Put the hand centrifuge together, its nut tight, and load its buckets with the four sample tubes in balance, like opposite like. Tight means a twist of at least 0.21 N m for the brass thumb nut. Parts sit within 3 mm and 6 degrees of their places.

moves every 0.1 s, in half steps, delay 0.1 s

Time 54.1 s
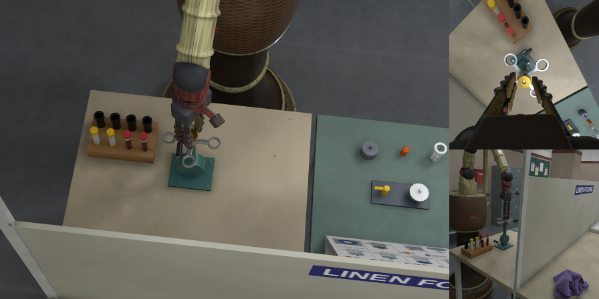C565 R496916457500600500556500583038e512769526

R500498503500388500500
R500498503500388500500
R500496503498386501500
R500496503498386501500
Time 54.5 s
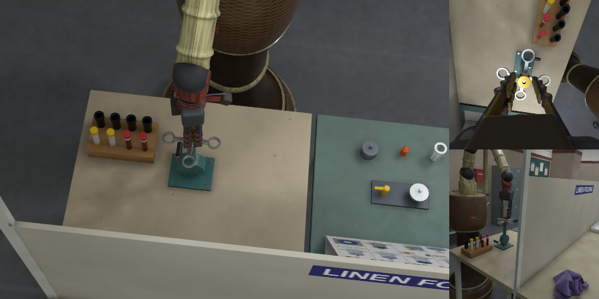C565 R496916457500600500478500598038e512769526

R500496503500388500500
R498498504500388500500
R498496504500388500500
R498496504500388500500
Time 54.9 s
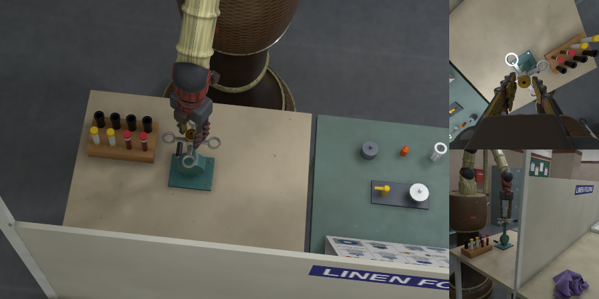C565 R495916457500600500414500551038e512769526

R500496503500388500500
R500498503498388501500
R500498503498388501500
R500496503500388500500
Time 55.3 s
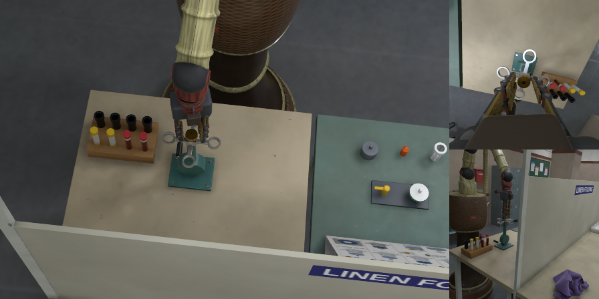C565 R495916457500600500407500463038e512769526

R500496503500386500500
R500496503498386501500
R500496503498388501500
R500496503500388500500
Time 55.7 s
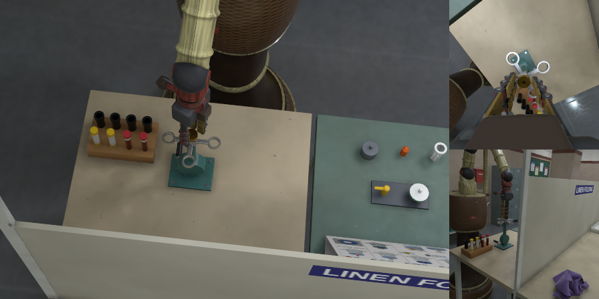C565 R496916457500600500464500407038e512769527

R500498503500388500500
R498498504498388501500
R498496504498388501500
R500496503500388500500
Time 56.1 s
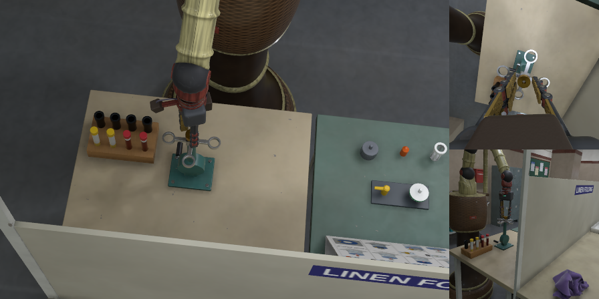C565 R495916457500600500542500409038e512769527

R500496503500388500500
R500496503500412500500
R500496503500454500500
hold
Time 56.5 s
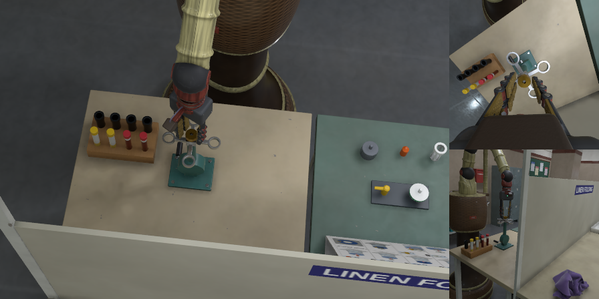C565 R495916457500600500586500448038e512769526

hold
R498496504498502501483
hold
R501496504500500500500
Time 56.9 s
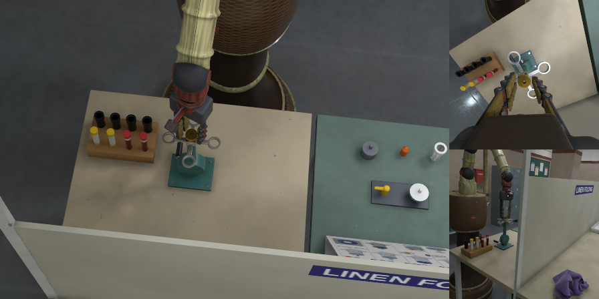C565 R495916457500600500586500450038e512769526

hold
R500498503
hold
hold
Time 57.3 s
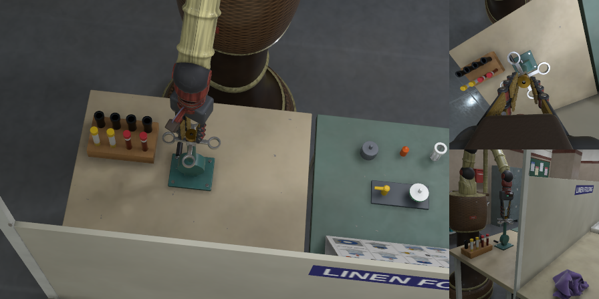C565 R496916457500600500587500450028e512769526

hold
R497498502500524500500
R497498502500568500504
R498498504500600500500
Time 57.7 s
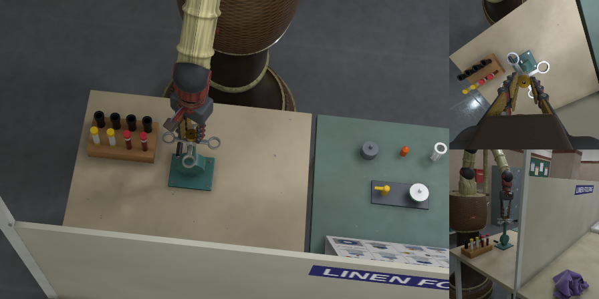C565 R496916457500600500574500433028e512769526

R498498504500612500500
R498498504500614500500
R498498504500614500500
R498498504500614500500
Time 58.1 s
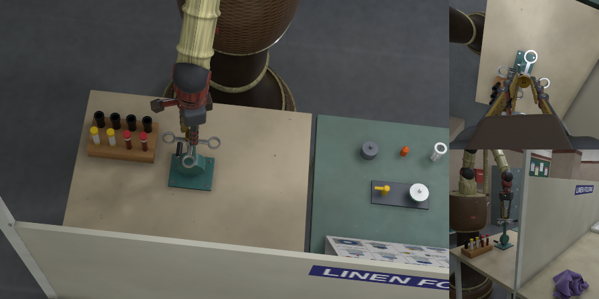C565 R496916457500600500513500401028e512769526

R498498504500614500500
R498498504500614500500
R498498504500614500500
R498498504500614500500
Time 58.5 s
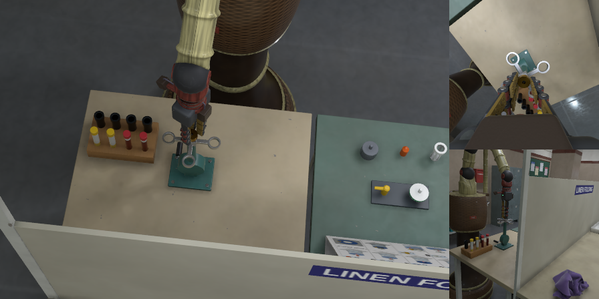C565 R496916457500600500437500422028e512769526

R500498503500614500500
R500498503500614500500
R500498503500612500500
R500498503500612500500
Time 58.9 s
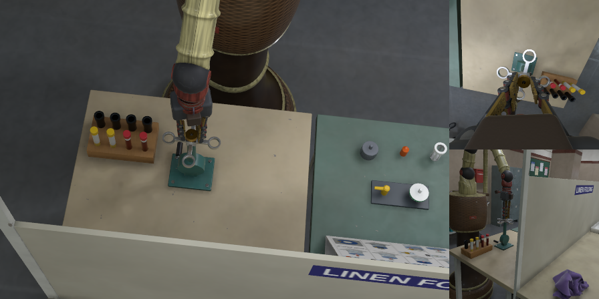C565 R495916457500600500400500493028e512769526

R500498503500612500500
R500498503500614500500
R500498503498614501500
R500498503498612501500
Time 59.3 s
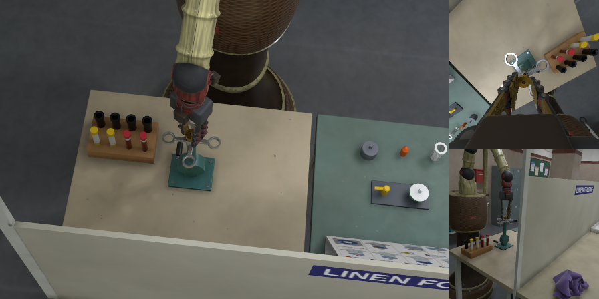C565 R495916457500600501427500568028e512769526

R500498503499612498500
R500498503499614498500
R500496503500490500500
hold
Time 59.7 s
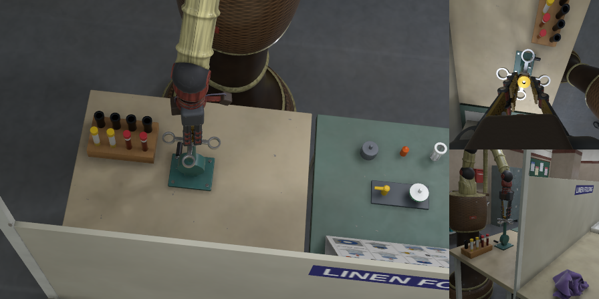C565 R496916457500600500493500600029e512769526

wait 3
R500496503500500500490
hold
hold
R500496503500508500500
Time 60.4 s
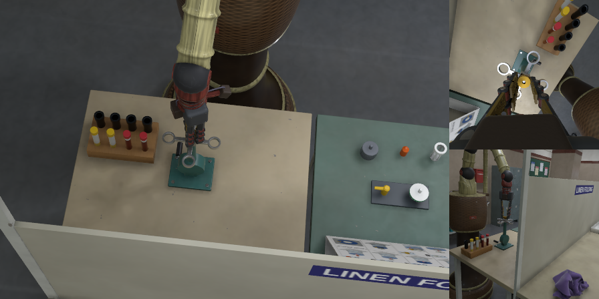C565 R496916457500600500464500593028e512769526

R500496503500516500500
R500496503500522500500
R500496503500522500500
R500496503499522498500
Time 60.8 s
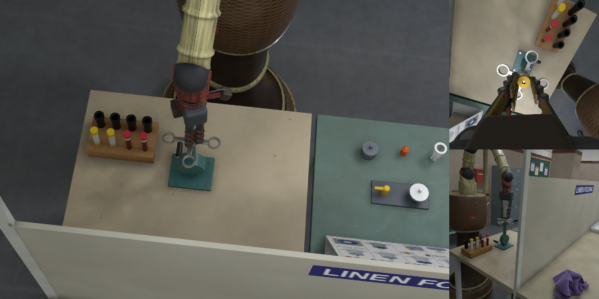C565 R496916457499600501473499596028e512769526

R500496503497524500500
R497496502498520501500
R497496502500512500500
R497496502500508500500
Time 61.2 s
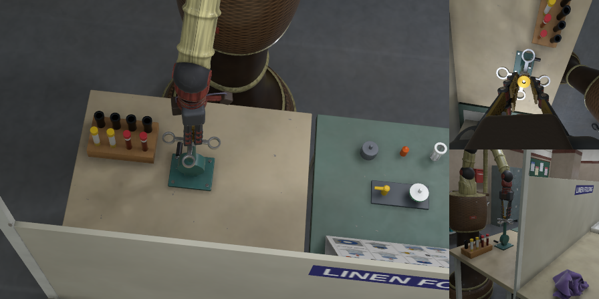C565 R496916457499600500488500599028e512769526

R497496502500510500500
R498496504498510501500
R498496504498508501500
R498496504500506500500
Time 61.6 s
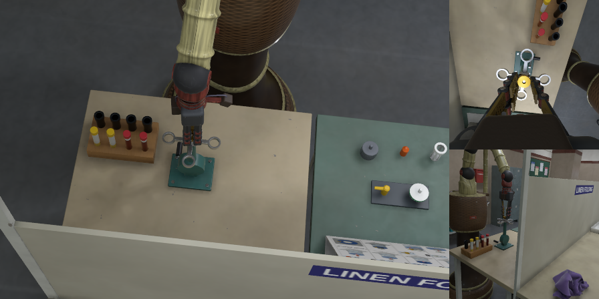C565 R496916457500600500493500600028e512769526

hold
hold
R498496504500508500500
R498496504500516500500
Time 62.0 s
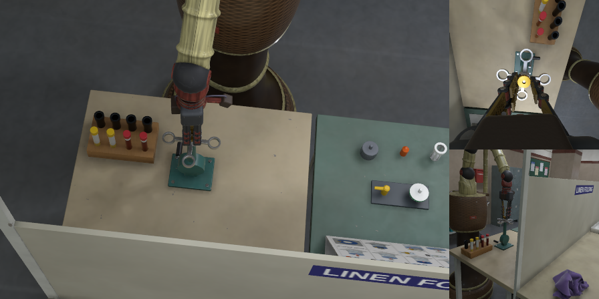C565 R496916457500600500496500600028e512769526

R498496504500520500500
R498496504500520500500
hold
hold
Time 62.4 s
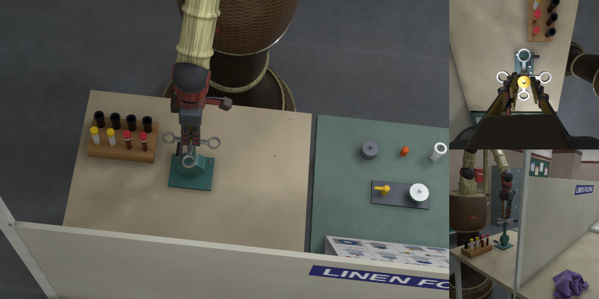C565 R496916457500600500507500600028e512769526

hold
R498496504500510503500
R498496504500518503500
R498498504500520500500
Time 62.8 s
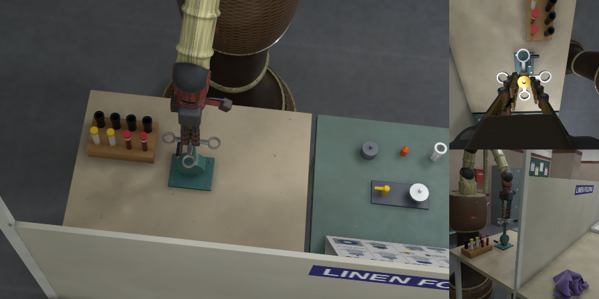C565 R496916457500600500511500599028e512769526

R500498503499518498500
R500498503500512500500
R500498503500506500500
hold
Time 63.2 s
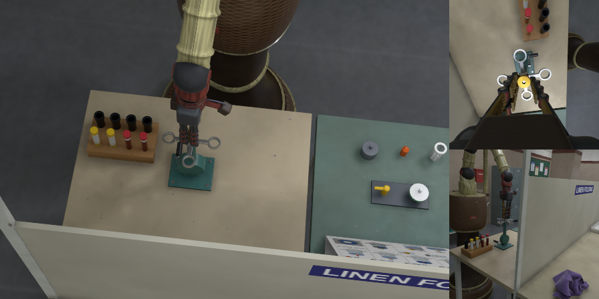C565 R496916457499600500522500597028e512769526

hold
R500496503500510500500
R500496503500518500500
R498496504500520500500
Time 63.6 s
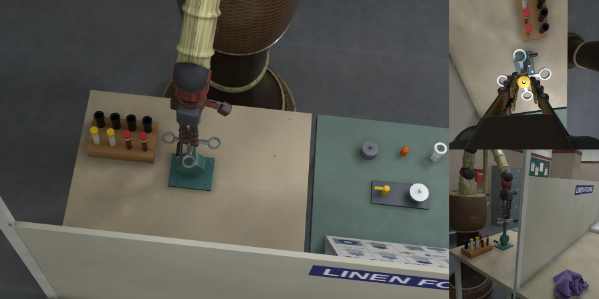C565 R496916457500600500525500597028e512769526

R497498502500518500500
R498498504500512500500
R500496503498506501500
hold
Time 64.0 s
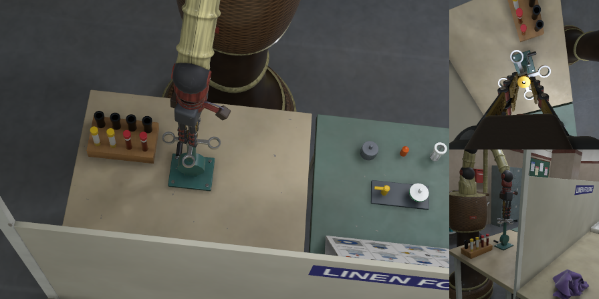C565 R496916457500600501536499593028e512769526

hold
R500496503500508500500
R500496503500516500500
R497496502500520500500
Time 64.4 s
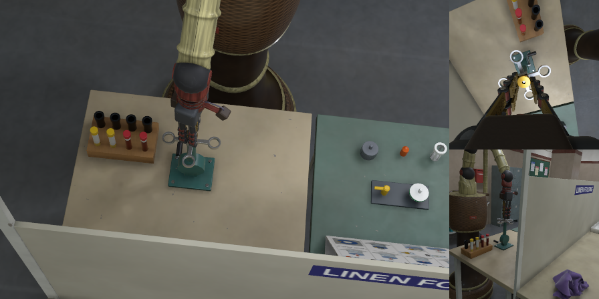C565 R496916457499600500538500592028e512769526

R497496502500520500500
R498496504500514500500
hold
hold
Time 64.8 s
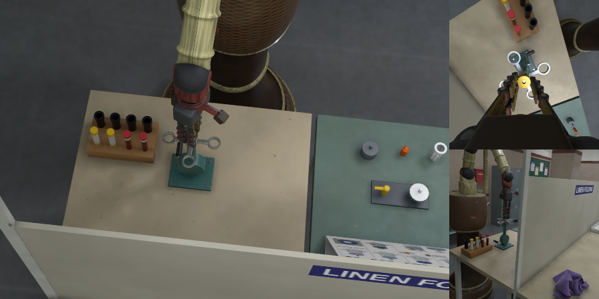C565 R496916457500600501549500587028e512769526

R498496504498508501500
R498496504498516501500
R498496504500520500500
R498498504500520500500
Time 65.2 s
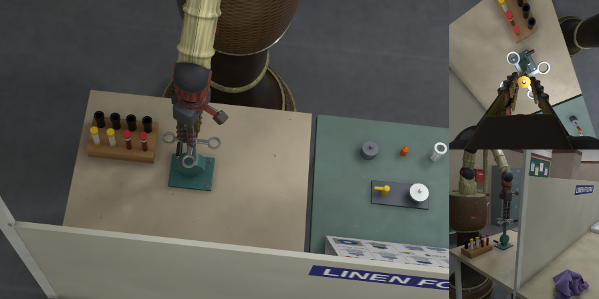C565 R496916457499600500555500584029e512769526

R498498504500514500500
hold
hold
hold
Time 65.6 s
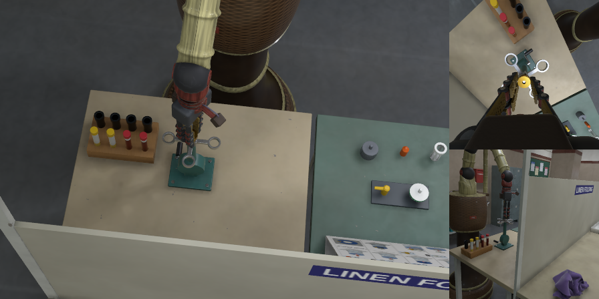C565 R496916457499600500561500579028e512769526

hold
R500496503
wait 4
R500496503500508500500
R500496503500520500500
R500496503499528498500
R500496503499528498500
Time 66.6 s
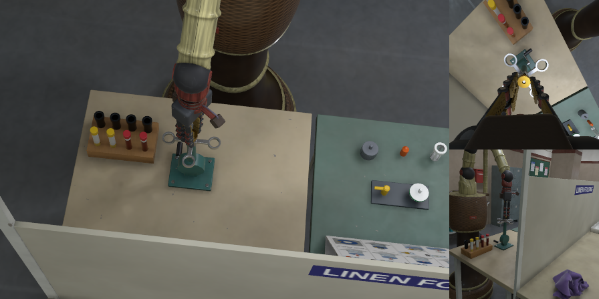C565 R496916457499600501565500576028e512769526

R500496503500520500500
R500496503500514500500
R500498503498512501500
R498498504498514501500
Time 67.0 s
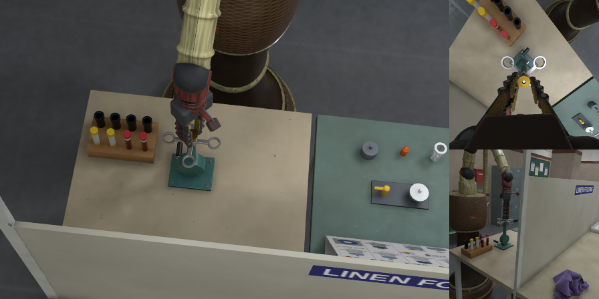C565 R496916457500600501576500565028e512769526

R498496504500522500500
R498496504500524500500
R498496504500520500500
R498496504500514500500
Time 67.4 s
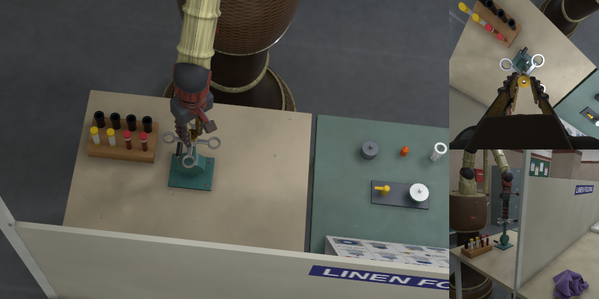C565 R496916457500600500584500555028e512769526

R500496503500512500500
R500496503500512500500
R500496503500520500500
R500496503500522500500
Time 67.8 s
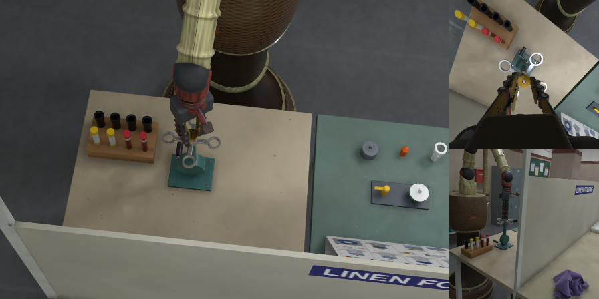C565 R496916457500600500588500547028e512769526

hold
hold
hold
R500496503500500500516
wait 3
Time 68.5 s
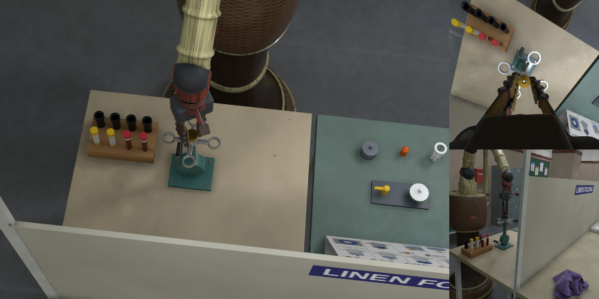C565 R496916457500600501592500539028e512769526

hold
hold
hold
hold
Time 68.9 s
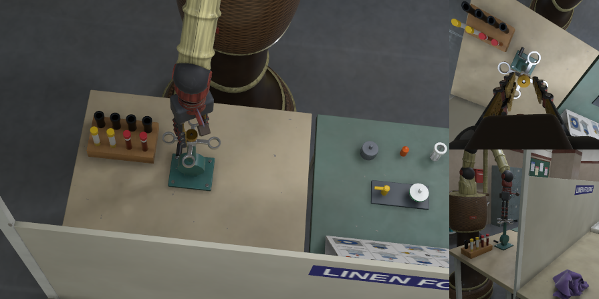C565 R496916457500600501592500539044e512769526

hold
hold
R498498504500476500500
R498498504500436500500
R498496504500406500500
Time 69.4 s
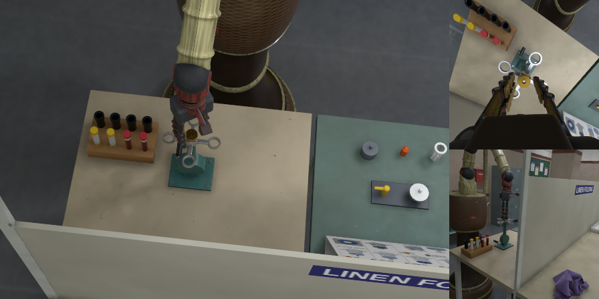C565 R496916457500600501587500550044e512769526

R501496504500394500500
R501496504500392500500
R498496504500400500500
R497496502500436500500
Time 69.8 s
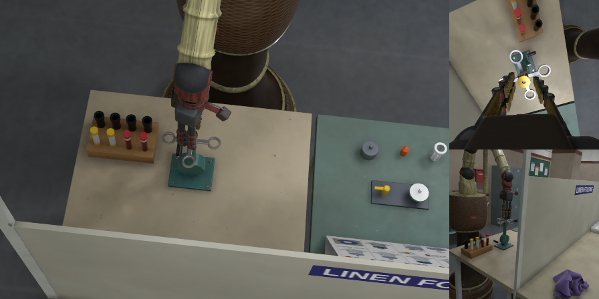C565 R496916457499600501529500596044e512769526

hold
R500498503500496500500
R501496504
hold
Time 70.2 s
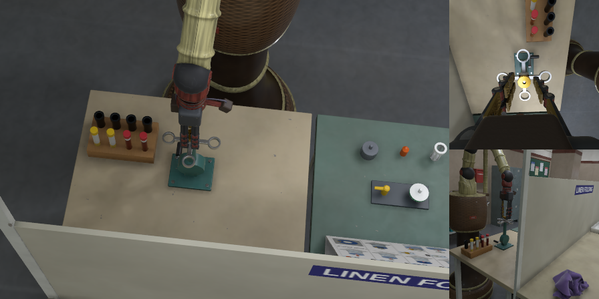C565 R496916457499600501510500599044e512769526

hold
hold
R498498504500500500460
R498498504500500500460
R500496503500500500460
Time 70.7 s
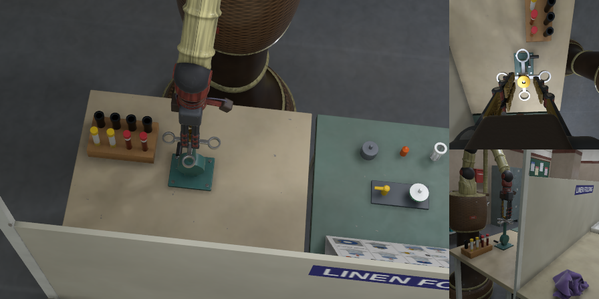C565 R496916457499600501510499599044e512769526

R500496503
hold
hold
hold
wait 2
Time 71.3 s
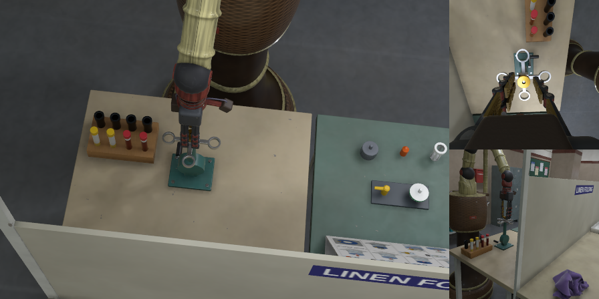C565 R496916457499600501510499599041e512769526

R500496503499500498462
hold
hold
hold
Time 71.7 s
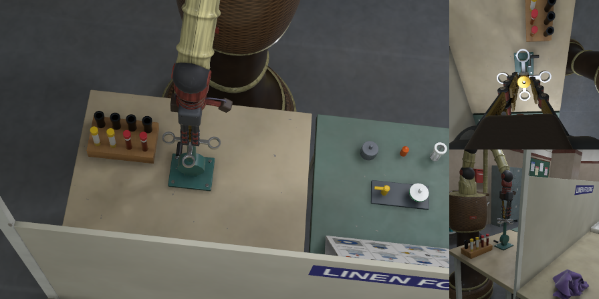C565 R496916457500600500510500599028e512769526

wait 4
R500496503500506500500
R500496503500516500500
R500496503500516500500
hold
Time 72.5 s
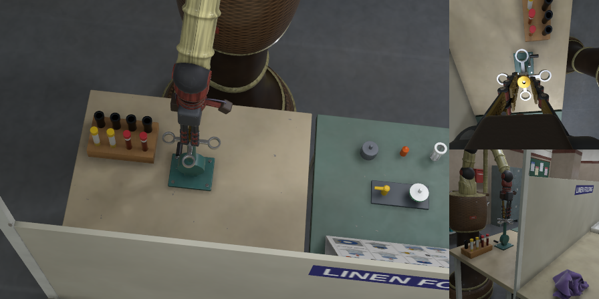C565 R496916457500600501517500599028e512769526

hold
R500496503500502500516
hold
hold
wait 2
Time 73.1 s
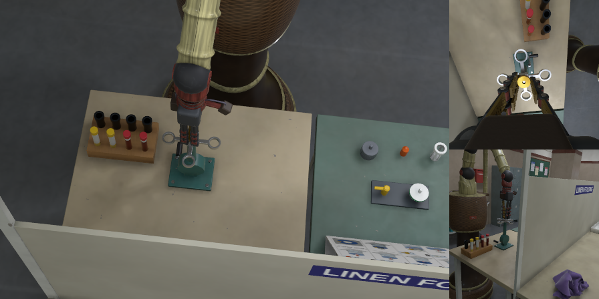C565 R496916457499600501518499598028e512769526

hold
hold
hold
hold
